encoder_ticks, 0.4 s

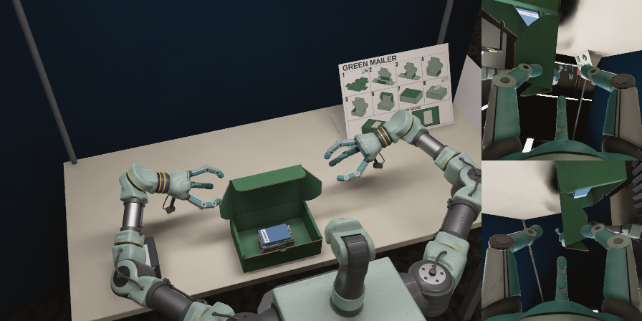R joints 87 53 -84 71 -56 89 24, 566 -219 197, 1 91 -42, -76 28 59, 69, tips 0 -42 147, 37 21 147, -36 21 147. L joints 70 39 -48 69 -87 99 36, 590 151 202, -1 -91 -42, 76 26 -59, 69, tips 0 42 147, 37 -21 147, -37 -21 147. Torso joints 256. Base. Camera -507 337 1409, 69 -17 -70, -28 -96 -4
3032,2648,1093,2851,1416,3056,2326,69,0,-42,147,37,21,147,-36,21,147,2850,2491,1501,2830,1062,3179,2459,69,0,42,147,37,-21,147,-37,-21,147,256,0,0,2048

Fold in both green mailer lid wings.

3049,2587,1076,2891,1445,2942,2420,69,0,-42,147,37,22,147,-36,21,146,2842,2496,1509,2860,1064,3165,2482,69,0,42,147,37,-21,147,-36,-21,147,255,0,0,2048
